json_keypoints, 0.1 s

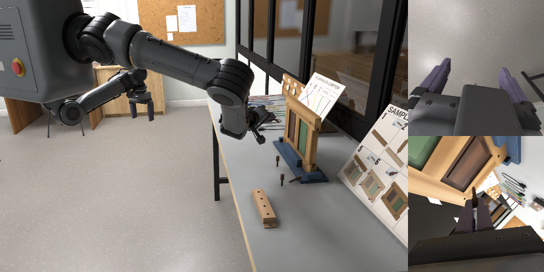R 586 -510 176, 95 -24 -21, 0 65 -76, 11. L 533 102 113, 0 0 -100, 0 -100 0, 94. Base. Camera -568 -884 578, 80 47 -37, 50 -87 -4
{"right": {"points": [472.4, -481.5, 201.3, 586.0, -520.6, 187.4, 585.9, -500.4, 164.1]}, "left": {"points": [533.0, 101.8, 232.9, 533.1, 44.9, 112.9, 533.1, 158.9, 113.0]}, "base": [0.0, 0.0, 0.000]}

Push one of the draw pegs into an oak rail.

{"right": {"points": [517.3, -455.3, 191.0, 630.3, -496.0, 200.1, 633.1, -487.2, 182.3]}, "left": {"points": [533.0, 102.2, 232.8, 533.0, 45.2, 112.8, 533.0, 159.2, 112.9]}, "base": [0.1, 0.0, 0.000]}
